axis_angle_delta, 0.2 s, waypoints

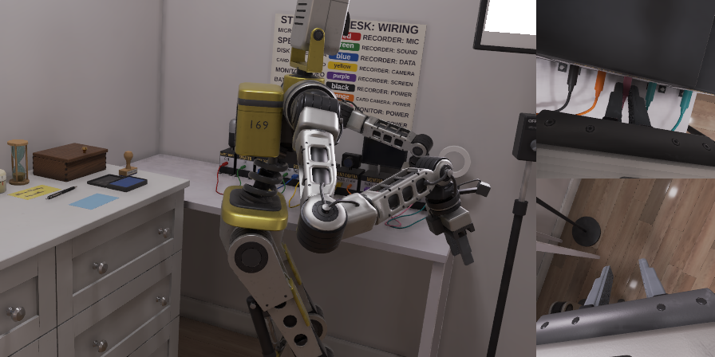R 383 -321 880, 46 8 -89, 17 -99 -1, 41. L 502 407 795, 17 37 -91, 91 -42 0, 10. Base. Camera -117 -1500 1346, 5 96 -26, 100 -4 8

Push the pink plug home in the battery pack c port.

right position: 0.1 0.0 0.0; rotation: -0.74 0.68 0.00 0.1
left position: 0.3 0.8 0.1; rotation: 0.75 -0.65 0.08 1.1; gripper: 0.0
base: 0.0 0.0 0.0
